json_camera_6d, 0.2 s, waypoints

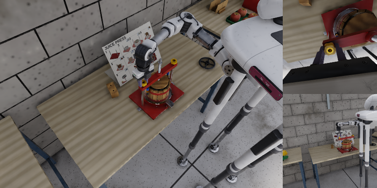R 10 -63 1078, 1 58 81, 76 -53 38, 34. Base. Camera 1806, 0 -59 -81
{"arm": {"position": [0.010, -0.063, 1.078], "rotation": [-0.650, -0.613, 0.448, 0.760, -0.531, 0.376], "gripper": 0.034}, "base": [0.000, 0.000, 0.000]}

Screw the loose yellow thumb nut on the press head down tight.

{"arm": {"position": [0.010, -0.063, 1.078], "rotation": [-0.166, -0.803, 0.572, 0.986, -0.136, 0.096], "gripper": 0.025}, "base": [0.000, 0.000, 0.000]}
